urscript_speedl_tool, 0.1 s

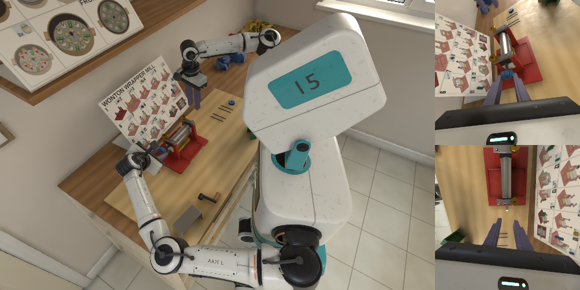R -104 725 843, 0 100 0, -76 0 66, 34. L -236 800 626, 16 67 73, 80 35 -49, 31. Base. Camera 1773, 0 77 64, 100 0 0

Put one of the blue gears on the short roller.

speedl(in_tool([0.000, 0.000, 0.000, 0.00, 0.00, 0.00]), a=5) # right
rq_move(187) # right
speedl(in_tool([-0.017, 0.012, 0.015, 0.00, 0.00, 0.00]), a=5) # left
rq_move(214) # left
set_base([0.000, 0.000, 0.00])
